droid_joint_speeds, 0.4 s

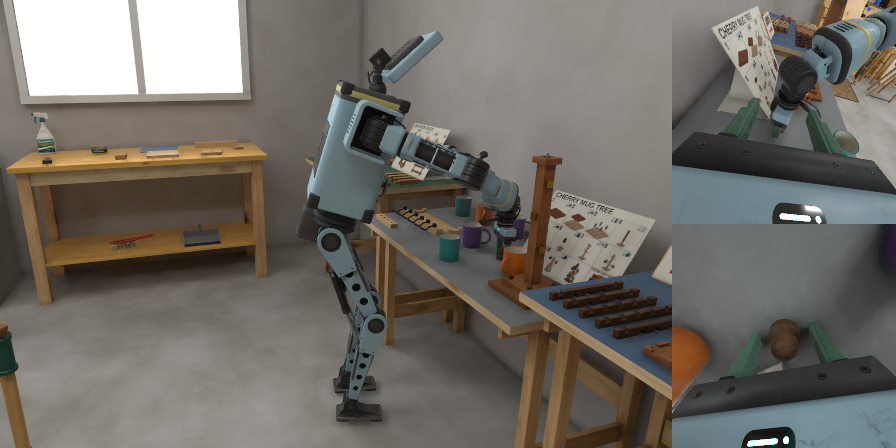R joints 86 18 -106 59 84 -62 -133, 543 -149 15, -1 1 -100, 2 100 1, 66. L joints 72 35 -71 92 114 -27 -56, 533 -4 246, 24 -92 -31, -97 -25 1, 66. Torso joints 476. Base. Camera -200 -1937 706, 5 95 -29, 100 -6 0

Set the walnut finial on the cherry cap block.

[0.00, 0.00, 0.00, 0.00, 0.00, 0.00, 0.00, 0.76, 0.00, 0.00, 0.00, 0.00, 0.00, 0.00, 0.00, 0.40, 0.000, 0.000, 0.000, 0.000]
